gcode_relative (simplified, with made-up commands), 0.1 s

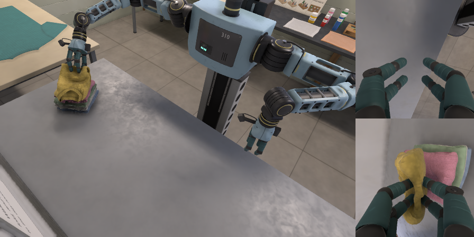R 504 -472 155, 61 41 -68, -56 -38 -73, 2, tips 17 -3 129, 19 15 129, -19 14 130, -19 -4 131. L 318 339 151, 1 0 -100, -97 -26 -1, 27, tips 19 22 131, 19 -21 131, -19 -21 131, -19 21 131. Base. Camera 886 377 787, -56 -38 -74, -63 77 9

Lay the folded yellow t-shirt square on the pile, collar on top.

T1 G91 G1 X-0.6 Y-0.6 Z-1.9 A-0.3 B0.5 C0.1 S0.0
T2 G91 G1 X0.0 Y0.0 Z0.0 A0.0 B0.0 C0.0 S26.8
